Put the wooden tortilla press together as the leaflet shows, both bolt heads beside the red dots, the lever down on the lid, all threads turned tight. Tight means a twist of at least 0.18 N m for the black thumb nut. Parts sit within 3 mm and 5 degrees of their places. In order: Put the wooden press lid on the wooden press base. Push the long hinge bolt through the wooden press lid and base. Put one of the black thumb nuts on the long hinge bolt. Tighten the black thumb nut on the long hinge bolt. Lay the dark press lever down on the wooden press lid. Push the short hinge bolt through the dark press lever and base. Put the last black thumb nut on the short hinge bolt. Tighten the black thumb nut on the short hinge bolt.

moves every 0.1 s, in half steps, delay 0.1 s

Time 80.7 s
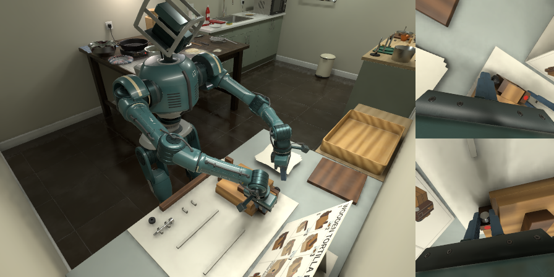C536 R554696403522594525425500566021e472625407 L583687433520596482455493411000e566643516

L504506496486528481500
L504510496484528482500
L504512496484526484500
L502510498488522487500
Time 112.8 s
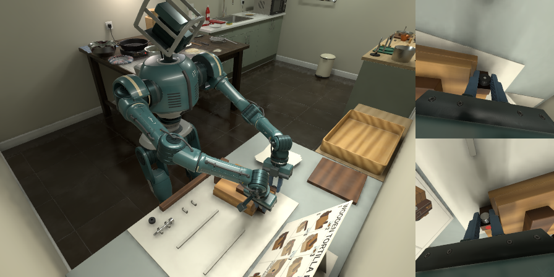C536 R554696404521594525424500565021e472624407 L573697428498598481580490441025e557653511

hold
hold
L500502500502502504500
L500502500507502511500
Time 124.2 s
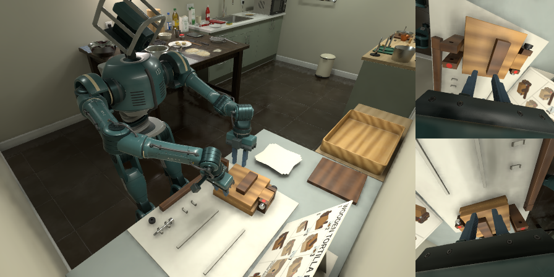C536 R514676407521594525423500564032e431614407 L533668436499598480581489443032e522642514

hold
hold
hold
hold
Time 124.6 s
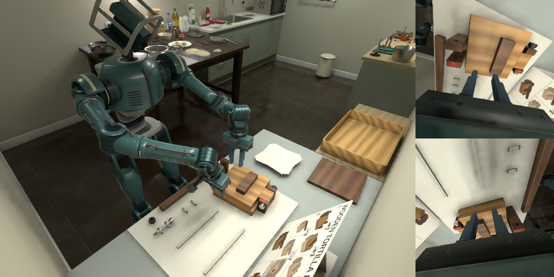C536 R513676407521594525423500564032e427614407 L532668436499598480581489443032e519642515

hold
L485498512
L465498526498502502504e507518525
L440500543497504506500e509528541
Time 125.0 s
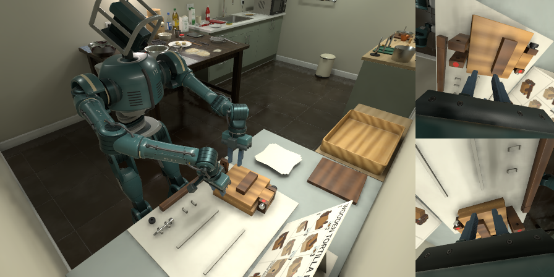C536 R513676407521594525423500564032e427614407 L529668437499598480581489443032e519643515

L422506553495504509507e514528555
L412514556495506511500e507536558
L408522555493508513505
L408536545492508517500
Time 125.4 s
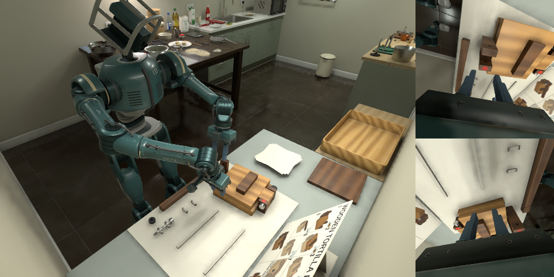C536 R512676407521594525423500564032e427614407 L512670448492597476580492440044e521649526

L415550534492508517503
L431566514492510519500
L453576495492512519500
L478566484494508515500
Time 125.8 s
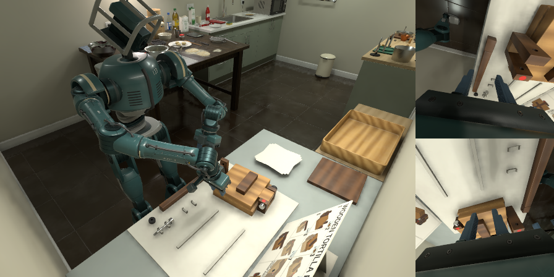C536 R512676407521594525423500564032e427614407 L495681453478593470576497435048e516661536

L494546483495504509500
L501524488498502504500
hold
hold
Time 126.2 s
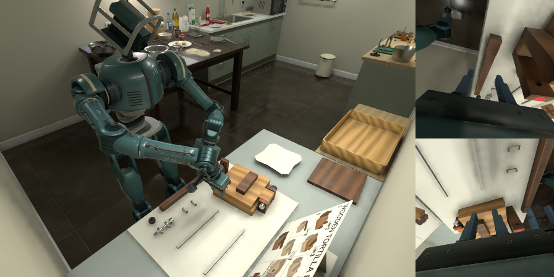C536 R512676407521594525423500564032e427613407 L494690450472591469574500433048e512665538

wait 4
L502500500
hold
hold
hold
L500510500
L502522500
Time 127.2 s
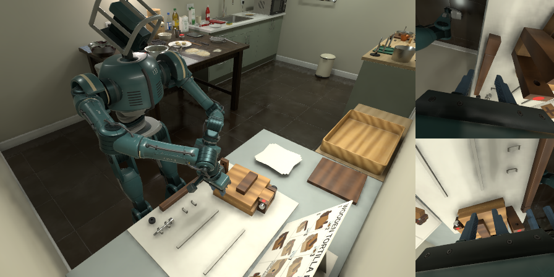C536 R512676407521594525423500564032e427613407 L494690450472591469574500433048e512665537

L502538498
L502548498500502500500
L500548498
L500550500
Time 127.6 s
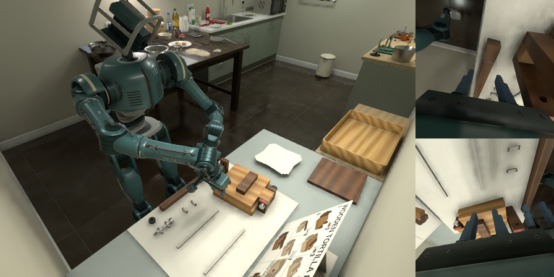C536 R512676407521594525423500564032e427613407 L495696450472591468574499432048e511667539

L496556502
L494558505509502511460
L491556507512502515460
L489556509514502517460
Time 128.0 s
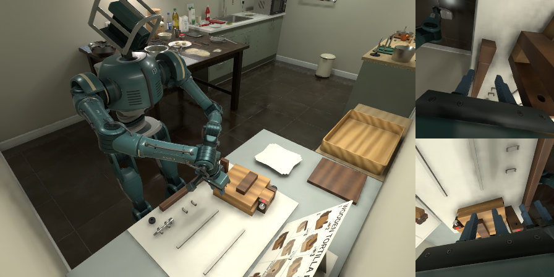C536 R512675408521594525423500564032e427613407 L496697449479591464574491433046e511667540

L489554509514504519463
L487554510514504520500
hold
hold
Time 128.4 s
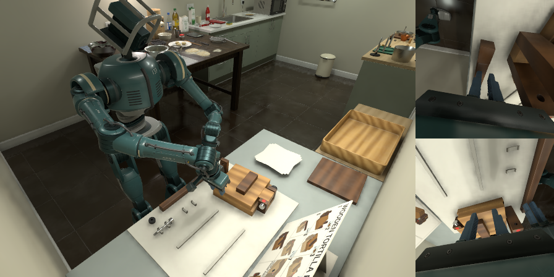C536 R512675408521594525423500564032e427614407 L496698449481591464574489433006e511667540

hold
L487550510
L487544510
L487532510
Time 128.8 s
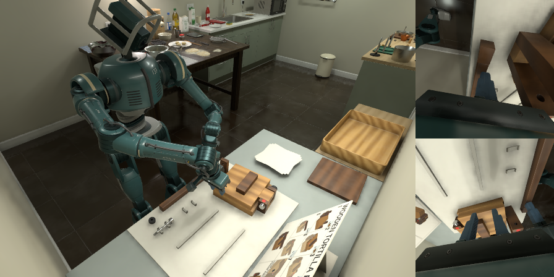C536 R512675408521594525423500564032e427614407 L496698449480591464574489433000e511667540

L487514508
L487496506
L490486503
L492482501
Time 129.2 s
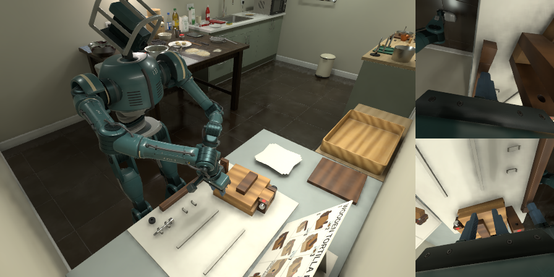C536 R512676407521594525423500564032e427614407 L496697450476592468574496432000e511667539

L498486500
hold
hold
hold
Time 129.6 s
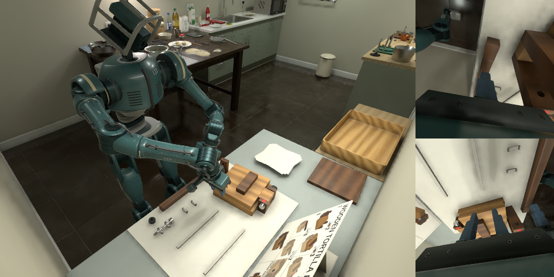C536 R512676407521594525423500564032e427613407 L495694450472591469573500432000e512666538

hold
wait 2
L498484500504500496510
L498466500507500493522
L498452498515500486500
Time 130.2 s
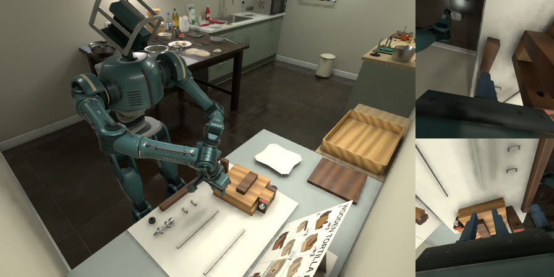C536 R512676407521594525423500564032e427613407 L495693450472591470574500432000e512665537

L498450498520500482531
L498468498522500477500
L498496498524500477521
L498528498524500479500
